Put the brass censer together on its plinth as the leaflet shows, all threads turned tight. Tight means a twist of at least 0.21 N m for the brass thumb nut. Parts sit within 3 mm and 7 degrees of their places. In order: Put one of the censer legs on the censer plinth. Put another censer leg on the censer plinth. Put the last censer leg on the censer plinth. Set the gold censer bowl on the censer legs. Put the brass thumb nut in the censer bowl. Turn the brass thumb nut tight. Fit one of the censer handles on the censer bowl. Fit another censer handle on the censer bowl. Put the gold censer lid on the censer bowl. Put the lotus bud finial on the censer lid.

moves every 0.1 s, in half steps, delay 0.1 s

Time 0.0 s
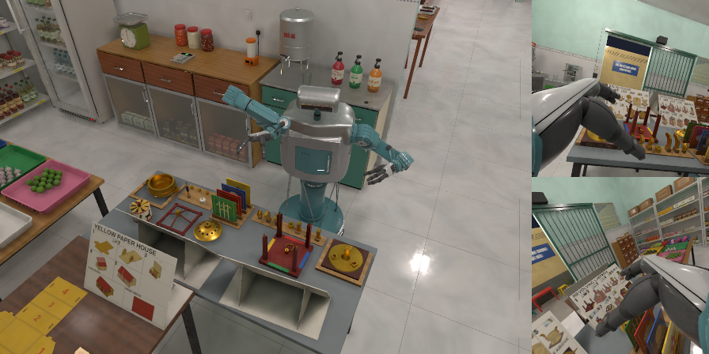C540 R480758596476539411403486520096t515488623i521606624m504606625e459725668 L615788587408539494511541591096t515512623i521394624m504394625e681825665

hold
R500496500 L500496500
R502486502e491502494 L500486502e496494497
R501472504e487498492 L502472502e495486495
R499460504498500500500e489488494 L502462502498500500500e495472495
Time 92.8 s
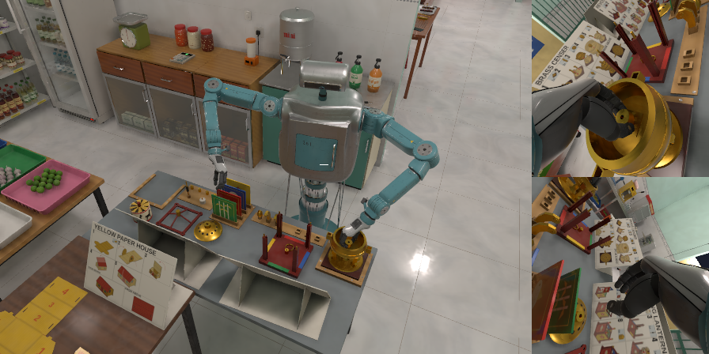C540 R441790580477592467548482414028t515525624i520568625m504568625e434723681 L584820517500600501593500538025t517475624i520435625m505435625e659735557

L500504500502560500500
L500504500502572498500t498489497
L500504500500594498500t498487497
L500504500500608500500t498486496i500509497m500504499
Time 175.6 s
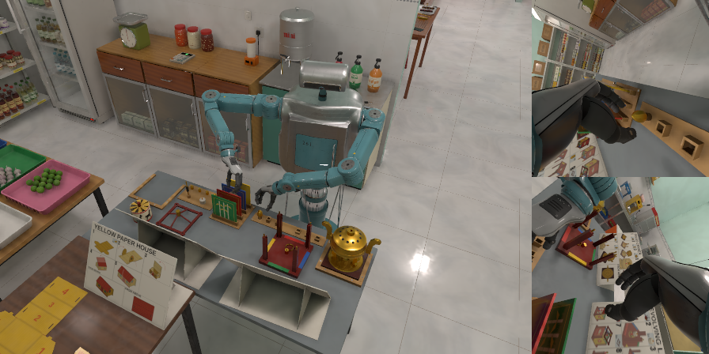C540 R455788574479592467556483419044t515517624i521576626m504576626e431734676 L492828584469592477560501420047t515484625i521423625m504422625e584756559

R439512525498510500500 L491510505498508500500
R463512514500508500500
hold
hold
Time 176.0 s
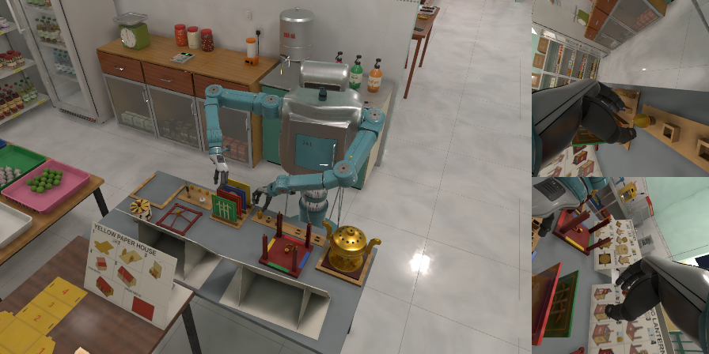C540 R441790579476591467549482415044t515517624i521576626m504576626e434733684 L488831586468592479553500415047t515484625i521423625m504422625e581762563

hold
hold
hold
L500508498
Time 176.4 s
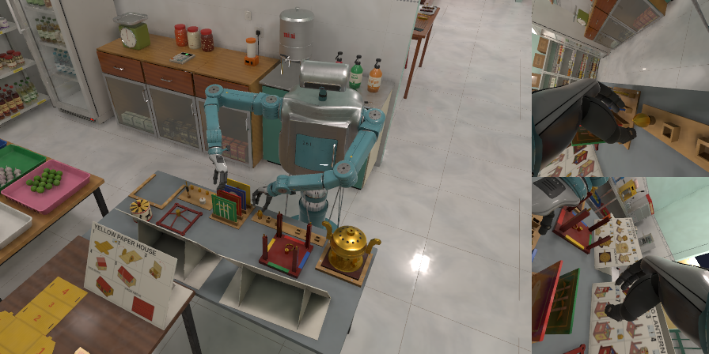C540 R441790580476591467548482414044t515517624i521576626m504576626e434733685 L489831586467592479553500416047t515484625i521423625m504422625e581762563

L500516498e505522509
L500528500e506536515
L502536500t500496500i500502500m500503500e507542519
L502536500t500494500i500505500m500505500e506540523
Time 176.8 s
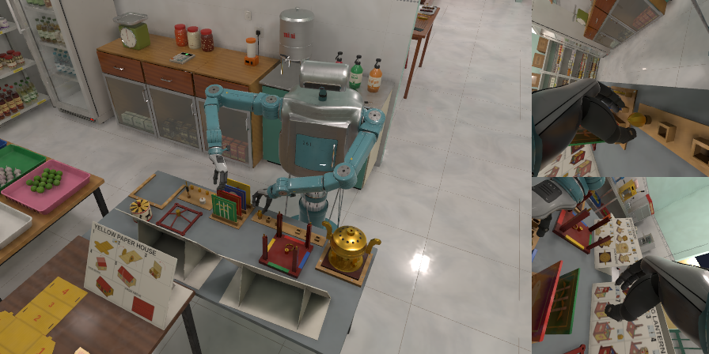C540 R441790580476591467548482414044t515517624i521576626m504576626e434733685 L489835586467592479553500415046t515484625i521423625m504422625e582766564

L500530500t500494500e504536523
L500522500t500495500i500504500m500505500e503528519
L500514500t500495500i500504500m500505500e502518512
L500506500i500504500m500505500
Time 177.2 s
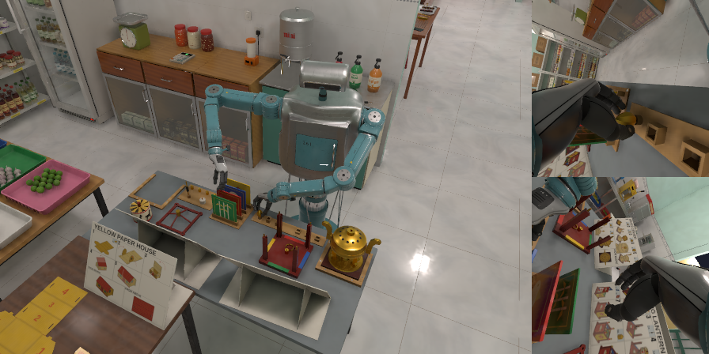C540 R441790580476591467548482414044t515517624i521576626m504576626e434733685 L489841586467592479553500415034t515477625i521428625m504428625e583774569

Lt500495500i500504500m500505500
Lt500500499i500504500m500505500
Lt500501500i500504500m500505500
Li500504500m500499500
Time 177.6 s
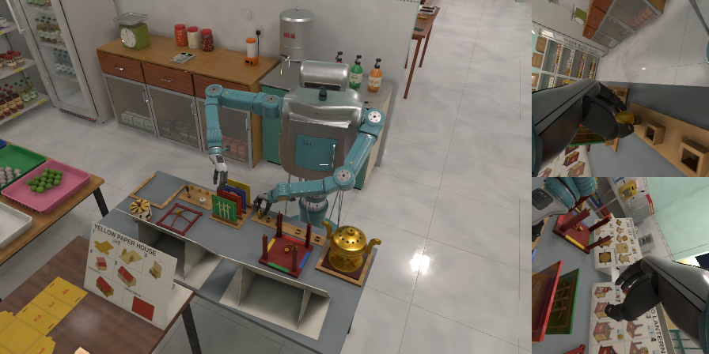C540 R441790580476591467548482414044t515517624i521576626m504576626e434733684 L489841586467592479553500415027t515475624i521433625m504434625e583775570

Li500504500m500499500
Li500505500
Lt500493498i500502499m500503499
Lt501489498i500503499m500504499
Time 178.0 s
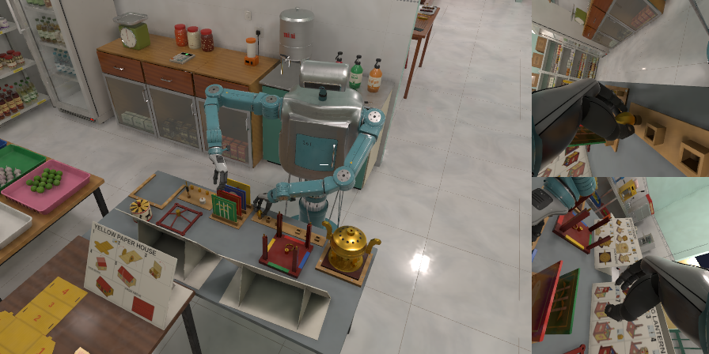C540 R441790580476591467548482414044t515517624i521576626m504576626e434733684 L489841586467592479553500415027t515477625i521436626m504434625e583775570

Lt501488497i500504498m500504499
Lt501490498i500506498m500504499
hold
hold
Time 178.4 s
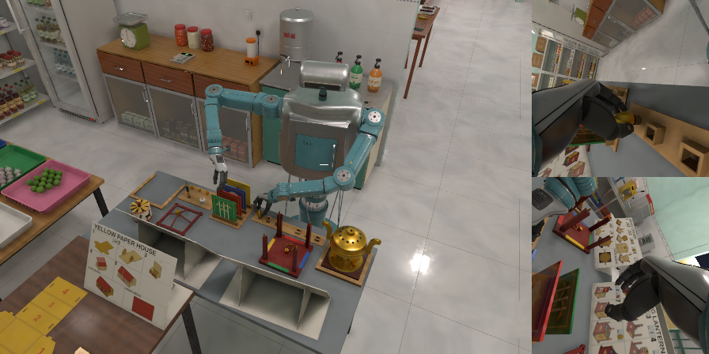C540 R441790580476591467548482414044t515517624i521576626m504576626e434733684 L489841586467592479553500415024t515474624i521435625m504435625e583775570

L500492500
L500482500e507502497
L500470500e509504495
L502464498
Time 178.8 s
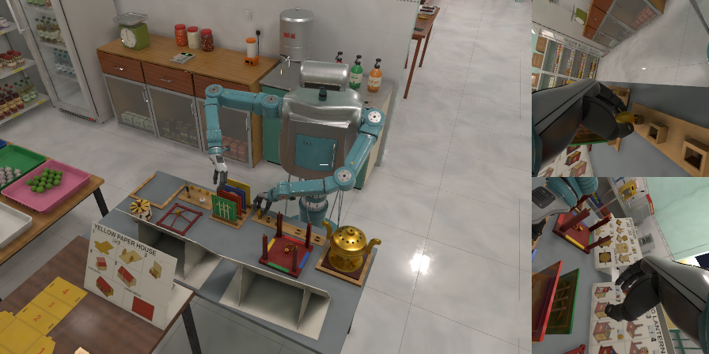C540 R441790580476591467548482414044t515517624i521576626m504576626e434733684 L489839586467592479553500415024t515474624i521435625m504435625e583775569

L518458491
L540456480t500489497i499507498
L566452466500498500500t500488497i499508498m500505498
L584448455t501487497
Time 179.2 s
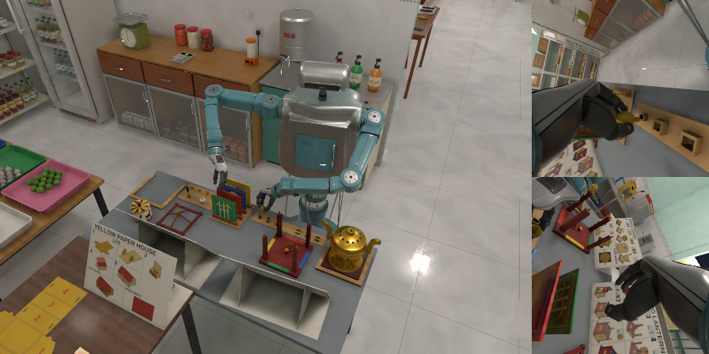C540 R441790580476591467548482414044t515517624i521576626m504576626e434733685 L494830583467592479554500416024t515474624i521435625m504435625e589773564

L595446449
L602446446
L602448444e607464467
L602448444e605460476
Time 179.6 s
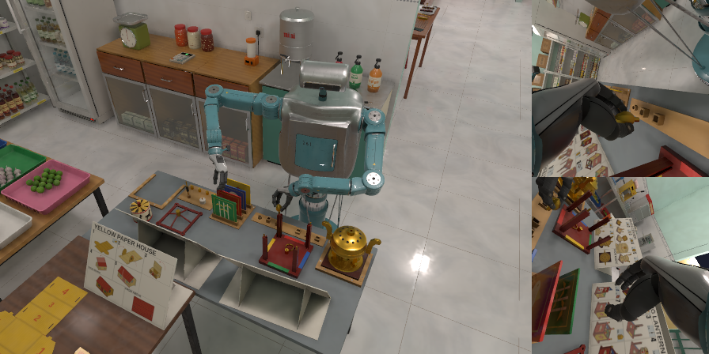C540 R441790580476591467548482414044t515517624i521576626m504576626e434733685 L515819572467592478554500416024t516474624i521435625m504435625e609768555

L603448442e605462487
L603450442e604466496
L603452440e599466504
L603452438e593466511
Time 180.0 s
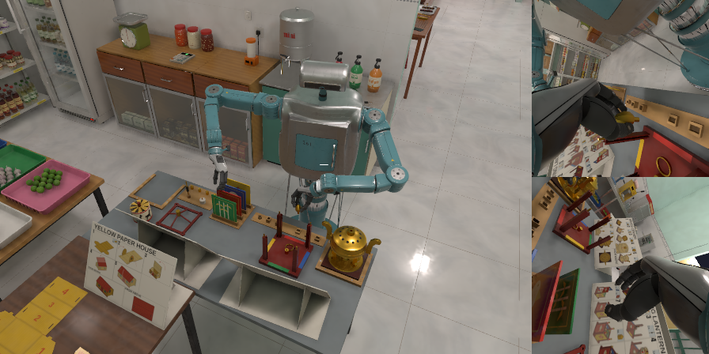C540 R441790580476591467548482414044t515517624i521576626m504576626e434733685 L536808560467592478554500416024t516474624i521435625m504435625e631760551

L602452435e589466516
L602454435502498500500e580468521
L600454431e571468524
L599456429t500488497i500509497
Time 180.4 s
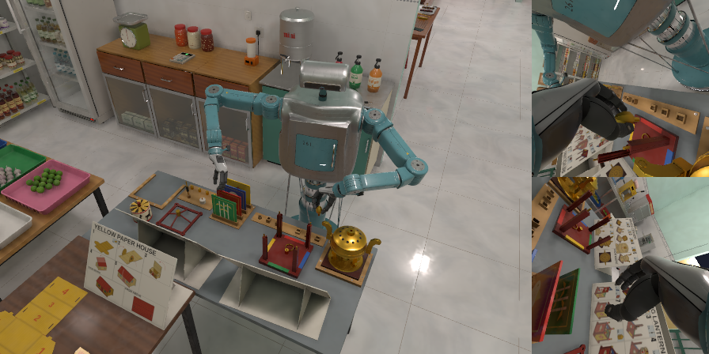C540 R441790580476591467548482414044t515517624i521576626m504576626e434733685 L558798547467592479555500416024t516474624i521435625m504435625e650753555

L597458426
L593460424
L582466420
L565474421
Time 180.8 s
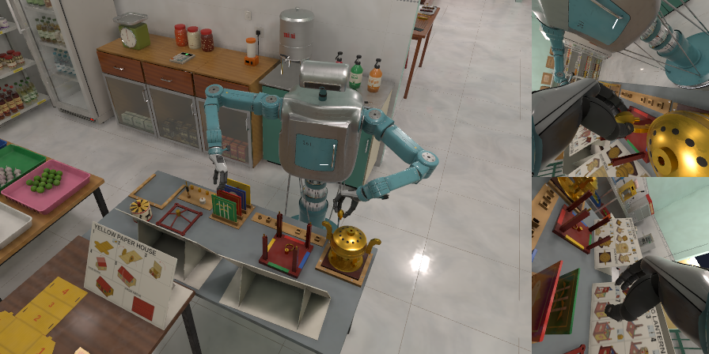C540 R441790580476591467548482414044t515517624i521576626m504576626e434733685 L578789531467592479555501416024t515474624i521436625m504436625e661748560

L539488433
L514498450e478492484
L501502472
hold
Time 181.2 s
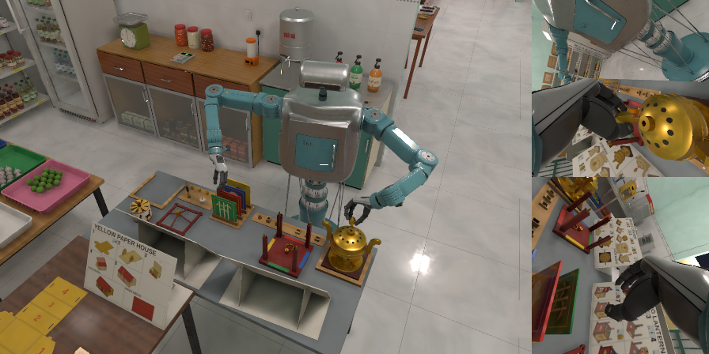C540 R441790580476591467548482414044t515517624i521576626m504576626e434733684 L585787519467592479555501416024t515474624i521436625m504436625e659746558

hold
hold
L500500500
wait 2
L500502500
L500506498502500500500
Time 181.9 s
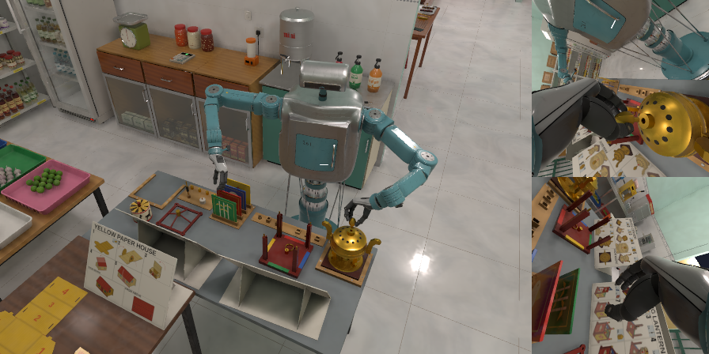C540 R441790580476591467548482414044t515517624i521576626m504576626e434733684 L585787518467592479555501416024t515474624i521436625m504436625e658746558

L499510496
L499510496502500500500
L500510498502500500500
L500510498
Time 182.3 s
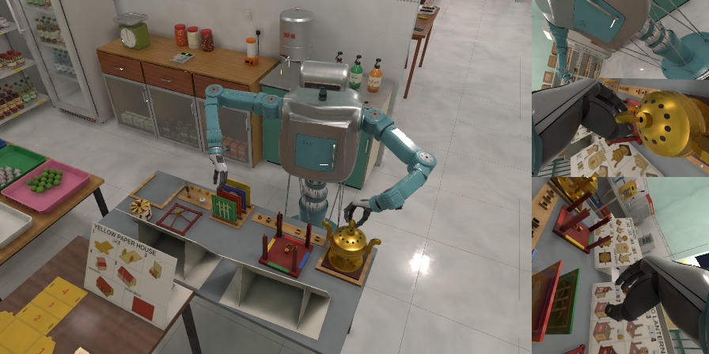C540 R441790580476591467548482414044t515517624i521576626m504576626e434733684 L584789518467592480555502416024t515474624i521436625m504436625e657747557

L500510498
L500510500
L500510500
L500508500
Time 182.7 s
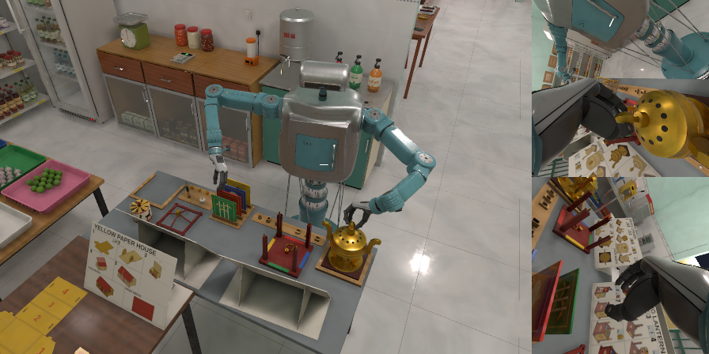C540 R441790580476591467548482414044t515517624i521576626m504576626e434733684 L584792518467592481555502417024t515474624i521436625m504436625e657748557

L500510500
L500510500
L500510500
L500510500
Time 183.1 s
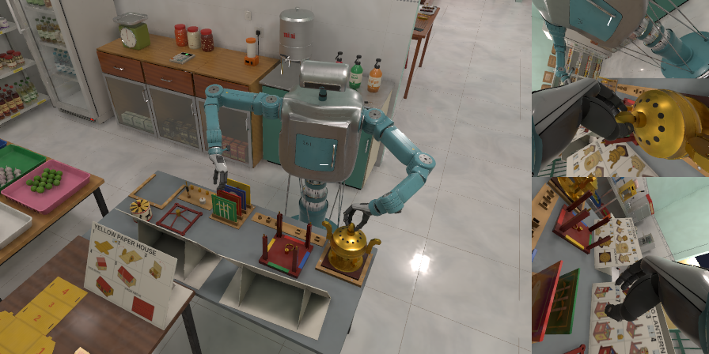C540 R441790580476591467548482414044t515517624i521576626m504576626e434733684 L584794518467592481555502417024t515474624i521436625m504436625e657749557

L500510500
L500508500
L500506500
hold
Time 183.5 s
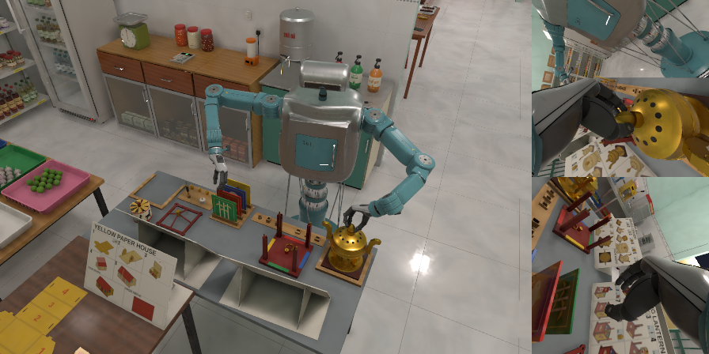C540 R441790580476591467548482414044t515517624i521576626m504576626e434733684 L584796518467592480555502417024t515474624i521436625m504436625e657750557

hold
L500500500
hold
hold
hold
L500500500
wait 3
Lt500491498i499505499m501503499
L500504500t500497500i500502500m500501500
L500506500t500501500i500499500m500499500
